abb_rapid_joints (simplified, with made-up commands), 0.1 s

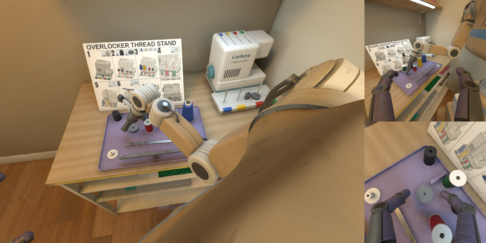R joints 19 -6 3 93 -5 -81 79, 517 -230 49, 49 11 -87, 22 -98 0, 64, tips 0 -40 146, 0 40 147. L joints 27 45 -21 110 -60 30 135, 346 112 272, 1 -99 -13, -100 -1 -2, 126, tips 0 75 146, 0 -74 147. Torso joints 541. Base. Head -48 52. Camera 69 -55 604, 41 -46 -79, -74 -67 0
T_ROB_R: MoveAbsJ [18.5,-6.5,3.3,92.8,-4.7,-81.3,79.1], v10, fine, tool0;
T_ROB_R: g_MoveTo 63.5;
T_ROB_R: Set_thumb [0.0,-40.3,146.0];
T_ROB_R: Set_index [0.0,39.8,146.7];
T_ROB_L: MoveAbsJ [27.1,45.3,-21.2,109.8,-59.9,29.9,134.7], v10, fine, tool0;
T_ROB_L: g_MoveTo 126.1;
T_ROB_L: Set_thumb [0.0,74.6,146.0];
T_ROB_L: Set_index [0.0,-74.1,146.5];
Set_torso [541.0];
Set_base [0.0,0.0,0.0];
Set_head [-47.9,51.7];

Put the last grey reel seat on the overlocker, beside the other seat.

T_ROB_R: MoveAbsJ [18.4,-6.5,3.7,93.0,-4.9,-81.3,78.9], v20, fine, tool0;
T_ROB_R: g_MoveTo 64.3;
T_ROB_R: Set_thumb [0.0,-40.6,146.0];
T_ROB_R: Set_index [0.0,40.4,146.8];
Set_base [-0.1,-0.2,0.0];
